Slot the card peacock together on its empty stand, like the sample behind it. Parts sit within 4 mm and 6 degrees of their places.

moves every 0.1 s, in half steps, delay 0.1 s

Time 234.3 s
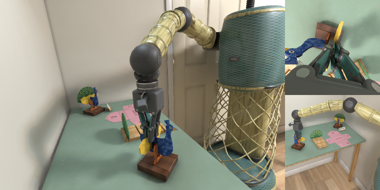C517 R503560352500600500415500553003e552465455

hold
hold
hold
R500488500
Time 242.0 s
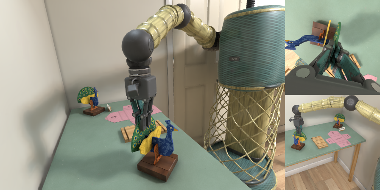C517 R499550354494600504416492553003e554460455

R505500497
hold
hold
hold
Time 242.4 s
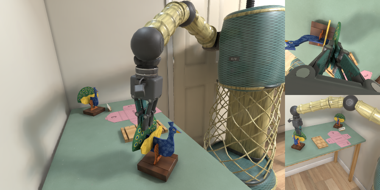C517 R500550354491599506416490553003e556459454

R500504500500500500510
R498506500500500500507
R496508501
R495508503
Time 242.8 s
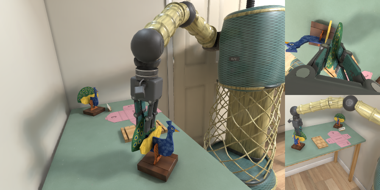C517 R499551354491599506416489553013e556460453

R495508505
R495510505
R495506505
R495498503
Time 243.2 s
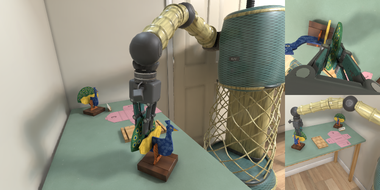C517 R498553355491599506416489553013e555461454

R497476503
R500454502
R500432500
R500428498
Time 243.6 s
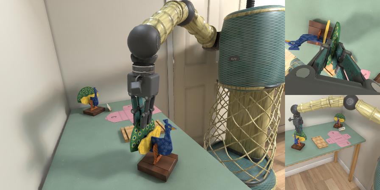C517 R498544355491599506416489553013e556456455

R500454500
R500484500
hold
hold
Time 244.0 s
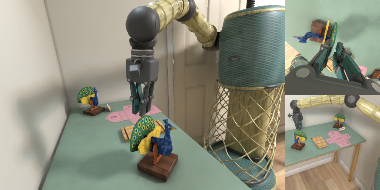C517 R497538355491599506416489553013e556453456

R499516506491500487509
R497532512485500478500e447518541
R493544513488502483500e458522531
R497548505e480524508
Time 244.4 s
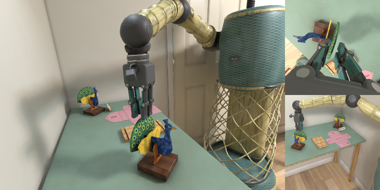C517 R497544357502600498416502554022e549456461

R505540497e495520497
R505532497
R500516500
R498506501
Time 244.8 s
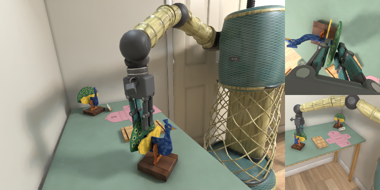C517 R497551356502600498416503554022e549460460

hold
hold
hold
hold
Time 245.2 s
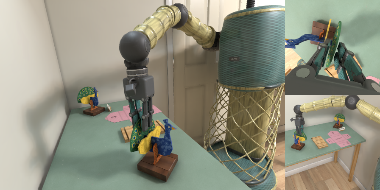C517 R497551356502600498416503554022e549460460

R500498500500500500478
hold
hold
hold
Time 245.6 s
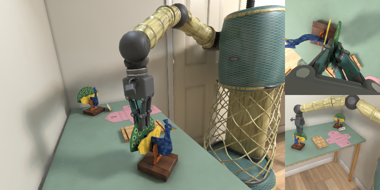C517 R497551356502600498416503554003e549460460

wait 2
R502500499501498502500
R506500493506498508500
R511498490509498513500
R515498489511500515500
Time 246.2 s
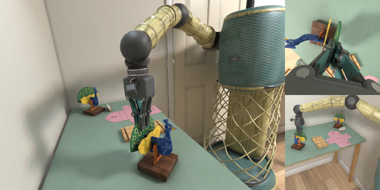C517 R498551355499600501415498553003e552460457

R512498493507500512500
hold
hold
hold
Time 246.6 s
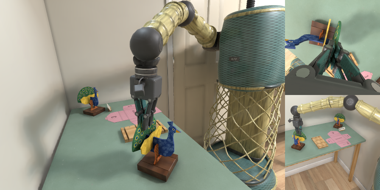C517 R500550354492600505415491553003e555459455

R502506500502500500510
R500508500502500500507
R498512501
R495510505
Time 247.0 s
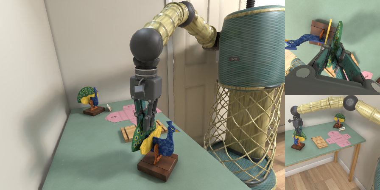C517 R499551354492600505415491553013e555460454

R495510505
R495508505
R495506503
R495498503
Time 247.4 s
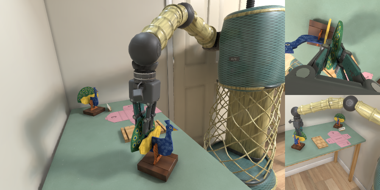C517 R498553355492600505415490553013e554461455

R497476503
R498454501
R500434500
R500428500
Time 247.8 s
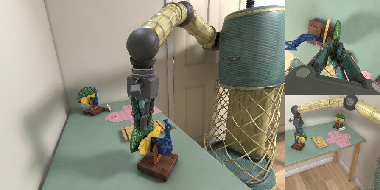C517 R497547356492600505415491553013e555456456

R500452500
R500484500
hold
hold
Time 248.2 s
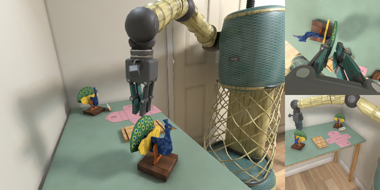C517 R498539356492600505415491553013e555453456

R497514503490500489509
R496528507484500482500
R494540507487500485500
R498546501
